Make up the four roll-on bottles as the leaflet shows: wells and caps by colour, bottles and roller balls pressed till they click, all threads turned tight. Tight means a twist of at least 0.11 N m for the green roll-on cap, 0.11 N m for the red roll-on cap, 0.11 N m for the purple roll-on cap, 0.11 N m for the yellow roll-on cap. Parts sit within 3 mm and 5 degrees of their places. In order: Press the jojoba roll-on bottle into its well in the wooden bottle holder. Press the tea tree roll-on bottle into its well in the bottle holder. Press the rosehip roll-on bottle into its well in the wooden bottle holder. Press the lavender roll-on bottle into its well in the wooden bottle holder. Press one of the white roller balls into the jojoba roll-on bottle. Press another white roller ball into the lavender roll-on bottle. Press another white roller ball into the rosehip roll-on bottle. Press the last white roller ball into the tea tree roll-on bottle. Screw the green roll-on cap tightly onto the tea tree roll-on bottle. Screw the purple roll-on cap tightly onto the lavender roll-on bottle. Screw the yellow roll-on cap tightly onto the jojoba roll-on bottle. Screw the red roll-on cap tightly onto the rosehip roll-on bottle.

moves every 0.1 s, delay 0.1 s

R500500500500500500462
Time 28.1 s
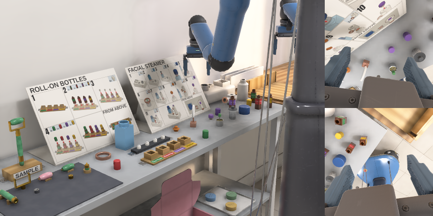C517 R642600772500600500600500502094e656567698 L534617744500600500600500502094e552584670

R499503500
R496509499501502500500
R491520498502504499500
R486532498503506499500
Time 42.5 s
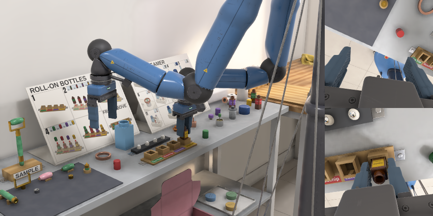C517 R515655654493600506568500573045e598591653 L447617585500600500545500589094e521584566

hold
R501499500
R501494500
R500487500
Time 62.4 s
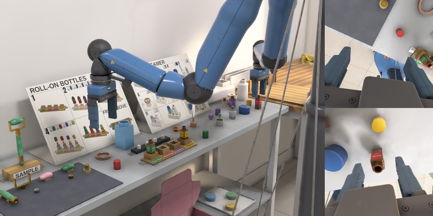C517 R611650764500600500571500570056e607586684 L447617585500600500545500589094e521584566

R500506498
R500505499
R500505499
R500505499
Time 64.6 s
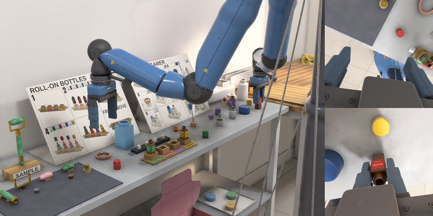C517 R611658763500600500571500570027e607586684 L447617585500600500545500589094e521584566

hold
R500496500
R500489500
R498484497
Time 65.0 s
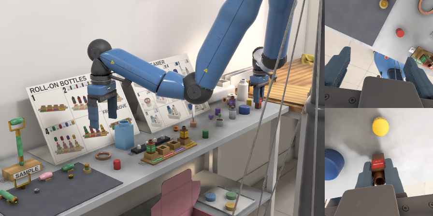C517 R611656763500600500571500570023e607586684 L447617585500600500545500589094e521584566

R495476495
R486471486
R475469474
R466470465
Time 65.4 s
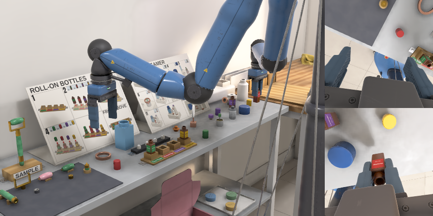C517 R605644757500600501571499570023e605588677 L447617586500600500545500589094e521584566

R462473461
R460477459499499501500
R459480458
R459482458
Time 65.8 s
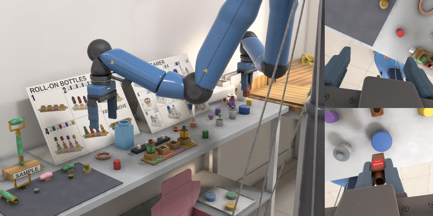C517 R588634739500600501570499571023e603591662 L447617585500600500545500589094e521584566

R459485457500500501500
R459488455
R459491454
R459495454
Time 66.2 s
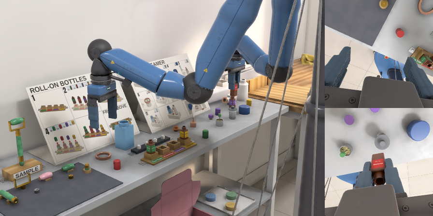C517 R570628720500600501571499571023e606591652 L447617585500600500545500589094e521584566

R458498454499499501500
R458500454
R459501454
R459501454
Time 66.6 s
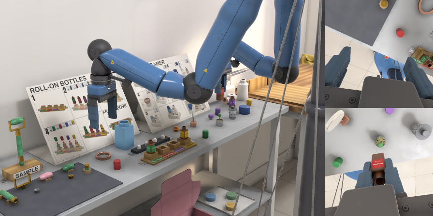C517 R552628700500600501570499572023e610591649 L447617585500600500545500589094e521584566

R458499454
R457498454499499501500
R457498454
R457499454
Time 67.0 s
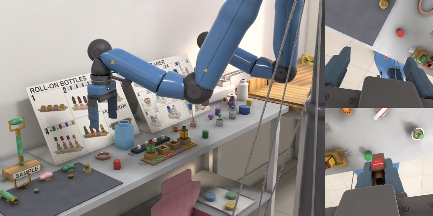C517 R534627681499600501569500572023e606591653 L447617585500600500545500589094e521584566

R458501454
R459504453
R460508452499499501500
R461512452
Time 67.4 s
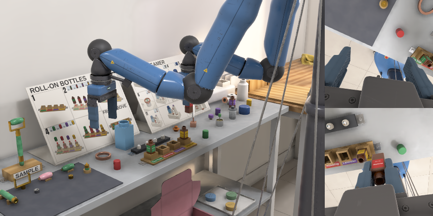C517 R516629661499600501569500573023e594591654 L447617586500600500545500589094e521584566

R462516453
R464519454499500500500
R466523455
R471526460499499500500
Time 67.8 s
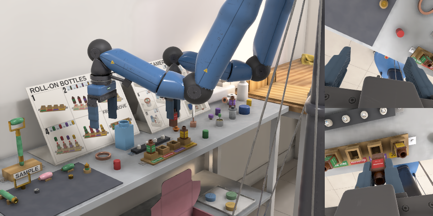C517 R501637641500600500569500573023e580588650 L447617585500600500545500589094e521584566

R478526469
R486522479
R493517489
R498511496
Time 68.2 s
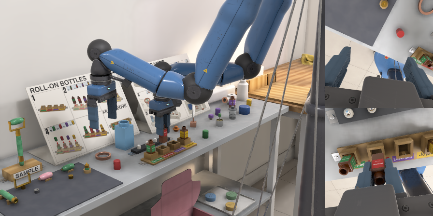C517 R494647631500600500568500573023e573585647 L447617585500600500545500589094e521584566

R499504499500500500500
hold
hold
hold
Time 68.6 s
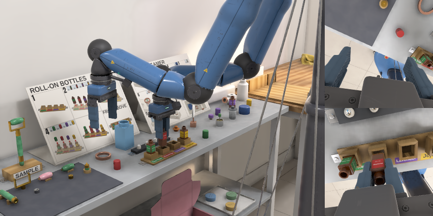C517 R494648631500600500568500573023e572585647 L447617586500600500545500589094e521584566

R500501500
R500503500
R500506500
R500508500
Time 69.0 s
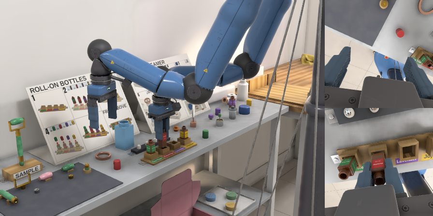C517 R494650631500600500568500573023e572585647 L447617585500600500545500589094e521584566

R500509500
R500509500
R500510500
R500510500
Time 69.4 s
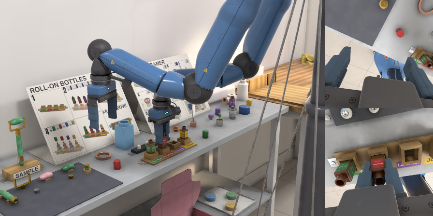C517 R494654631500600500568500573023e572585647 L447617585500600500545500589094e521584566

R500509500
R500508500
R500510500
R500512500
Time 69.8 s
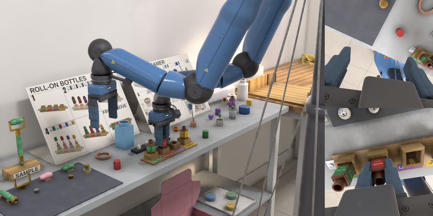C517 R494656631500600500568500573023e571584646 L448617585500600500545500589094e521583566

hold
hold
R500509500
R500505500
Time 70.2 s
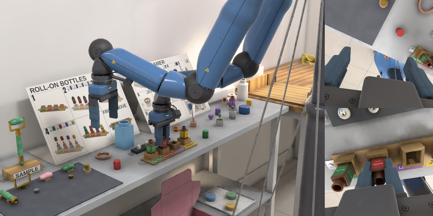C517 R494656631500600500568500573023e571585646 L448617585500600500545500589094e521584566

R500502500
R500500500
R499499500
hold
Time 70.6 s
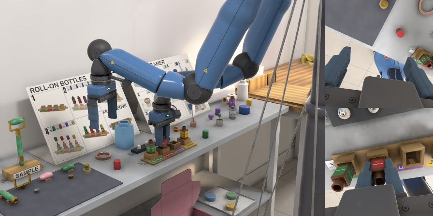C517 R494656631500600500568500573023e571585647 L447617585500600500545500589094e521584566

hold
hold
R499499500500500500533
hold
hold
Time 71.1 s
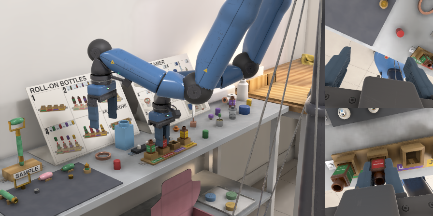C517 R494656631500600500568500573023e571585646 L447617585500600500545500589094e521584566

hold
hold
hold
R501499500
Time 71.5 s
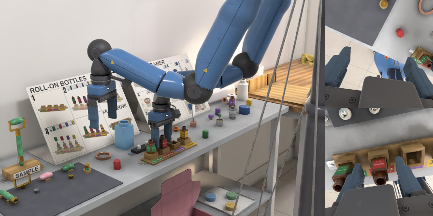C517 R494655631500600500568500573056e571585646 L447617585500600500545500589094e521584566

R501493500
R501486500
R501480501
R503476504
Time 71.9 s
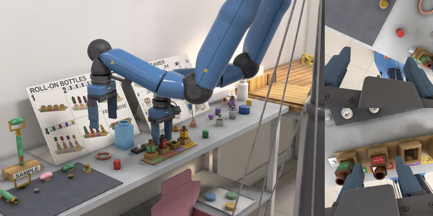C517 R494650631500600500568500573056e572585647 L447617585500600500545500589094e521584566

R509474514
R516474525
R524477536
R529479543
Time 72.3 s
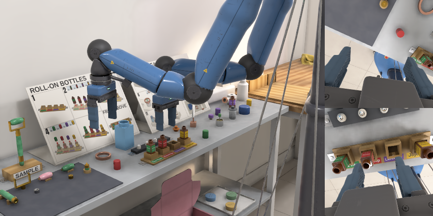C517 R500639641500600500568500573056e580588650 L447617585500600500545500589094e521584566

R532481547500501500500
R532484548
R532487549
R532490549
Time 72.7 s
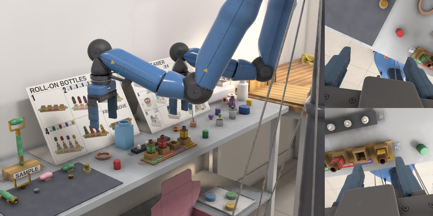C517 R514631662499600499569501573056e592591655 L447617586500600500545500589094e521584566

R533493549
R533496550
R533499551501501499500
R533501551
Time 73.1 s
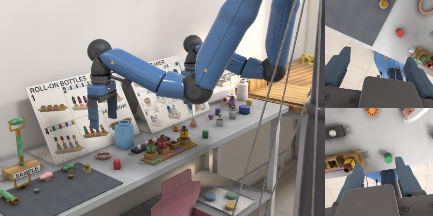C517 R528629683499600499569501572056e600591655 L447617585500600500545500589094e521584566

R533501550
R534501550501501500500
R534503551
R533505551
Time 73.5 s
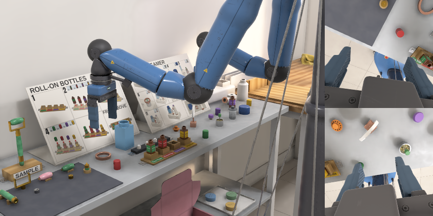C517 R543630705499600499570501572056e602591655 L447617585500600500545500589094e521584566

R532507551
R532510551
R532511551
R532512550
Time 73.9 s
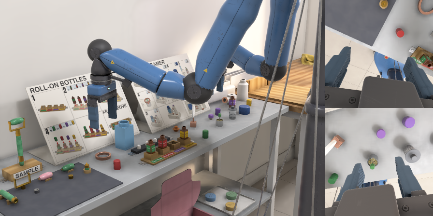C517 R556634726499600499570501572056e600591661 L447617585500600500545500589094e521584566

R532512550501501499500
R532513550
R531514549
R530515547
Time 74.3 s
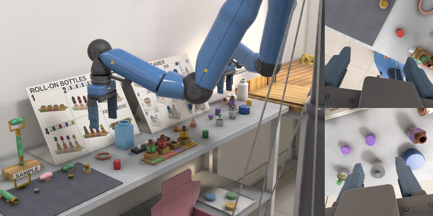C517 R570639747499600500570501571056e598589673 L447617585500600500545500589094e521584566

R526515540
R520514531
R512512519
R506509509
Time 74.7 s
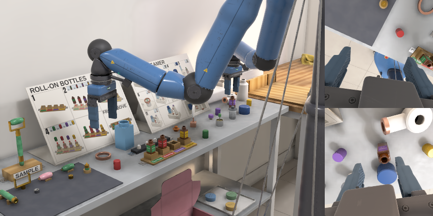C517 R579645761500600500570501571056e598586683 L447617586500600500545500589094e521584566

R503505504
hold
R500500500
hold
hold
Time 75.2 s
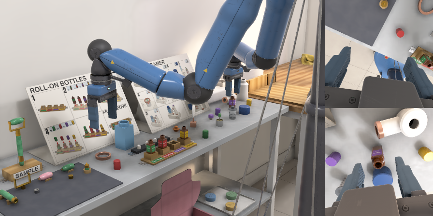C517 R579647762500600500570500571056e598586684 L447617585500600500545500589094e521584566

R500502500
R500505499
R500506499
R500505499
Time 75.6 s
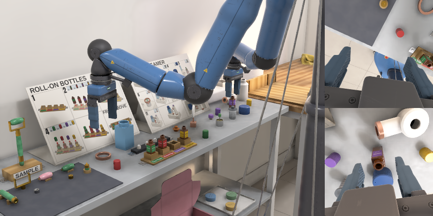C517 R579649762500600500570500571056e598586684 L447617585500600500545500589094e521584566

R500505500
R500505500
R500505500
R500505500
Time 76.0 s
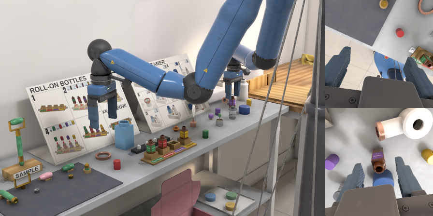C517 R579651762500600500570500571056e598586684 L447617585500600500545500589094e521584566

R500505499
R500505499
R500506499
R500506500
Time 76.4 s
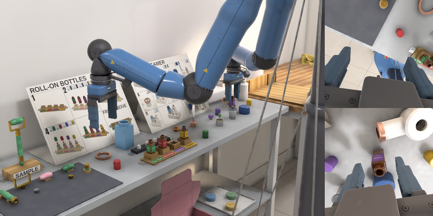C517 R579653761500600500570500571056e598586684 L447617585500600500545500589094e521584566

R500505500
R500505500
R500505500
R500505500
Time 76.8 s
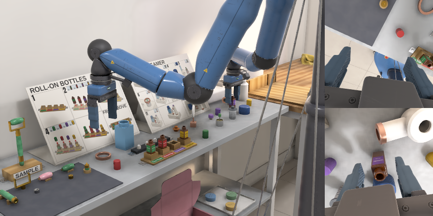C517 R579656761500600500570500571056e597586684 L447617586500600500545500589094e521584566

R500505500
R500505500
R500504500
hold
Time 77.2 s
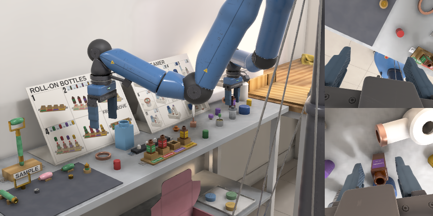C517 R579658761500600500570500571056e597586685 L447617585500600500545500589094e521584566

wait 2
R500500500500500500460
R500500500500500500460
R500500500500500500460
hold
R501499500500500500460
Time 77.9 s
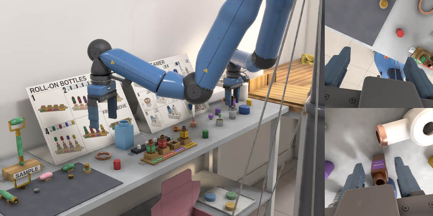C517 R579658762500600500570500571039e597586685 L447617585500600500545500589094e521584566

R501499500500500500461
hold
hold
R500496500
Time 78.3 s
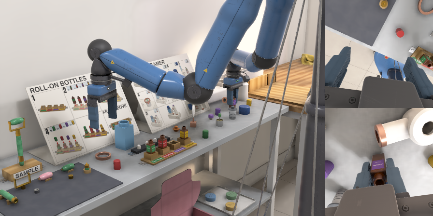C517 R579658762500600500570500571027e597586685 L447617586500600500545500589094e521584566

R500490500
R498484498
R496482494
R491478485
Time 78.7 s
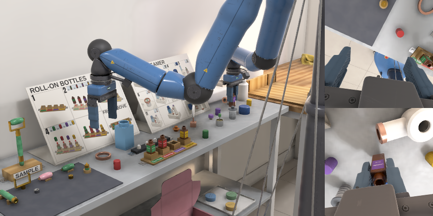C517 R578652761500600500570500571027e597586683 L447617586500600500545500589094e521584566

R484473474
R478470465
R475469459
R472470456
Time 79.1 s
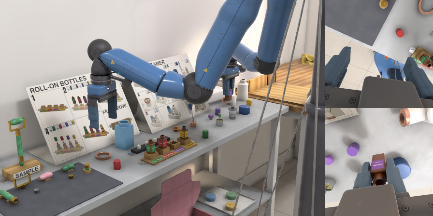C517 R570640747500600501570499571027e598589672 L447617586500600500545500589094e521584566

R471472454
R470477453499499501500
R469482451
R468488449
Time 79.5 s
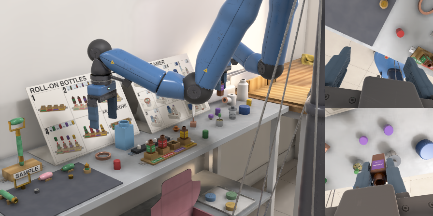C517 R556629726500600501570500572027e599591661 L447617585500600500545500589094e521584566

R468493449500500501500
R467498449
R466500448499499501500
R465500449
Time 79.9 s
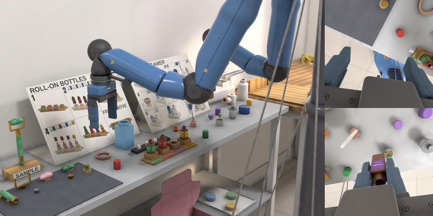C517 R542627704499600501569500572027e603591655 L447617585500600500545500589094e521584566

R465499449
R465498450
R465497450
R466499449499499501500
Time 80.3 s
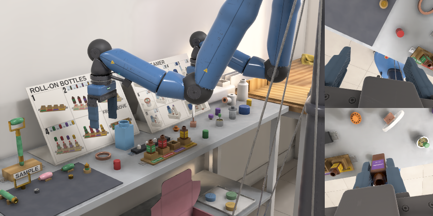C517 R527627682499600501569500572027e600591655 L447617586500600500545500589094e521584566

R466502448
R468506448
R469512448499500500500
R472520450499500499500
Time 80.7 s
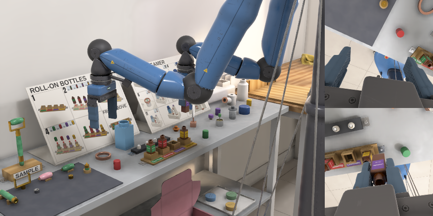C517 R514629660499600501569500573027e592591654 L447617585500600500545500589094e521584566

R475527453499499499500
R481532462
R488534475499500500500
R493529486
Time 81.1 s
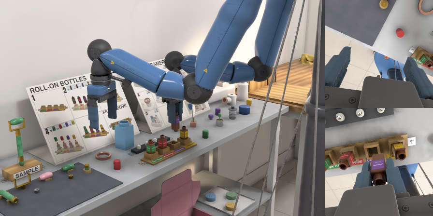C517 R505642644500600500568499573027e585589651 L447617585500600500545500589094e521584566

R497520494
R499511498
hold
R500501500
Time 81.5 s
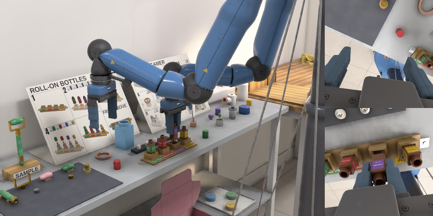C517 R505648642500600500568500573027e584589651 L447617586500600500545500589094e521584566

hold
hold
R500501500
R500504500
R500507500
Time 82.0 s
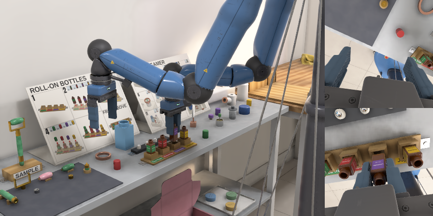C517 R505649642500600500568500573027e584589651 L447617585500600500545500589094e521584566

R500508500
R501509500
R500509500
R500510500
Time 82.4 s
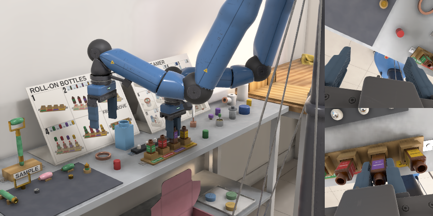C517 R505653642500600500568500573027e584589651 L447617585500600500545500589094e521584566

R500510500
R500509500
R500508500
R501510500
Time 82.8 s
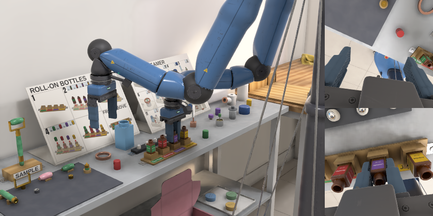C517 R504656642500600500568500573027e583589651 L447617585500600500545500589094e521583566

R501511500
R501511500
hold
R501508500
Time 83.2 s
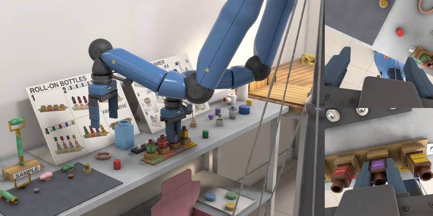C517 R504656642500600500568501573027e583589651 L448617585500600500545500589094e521584566

R501505500
R501502500
R501499500
hold
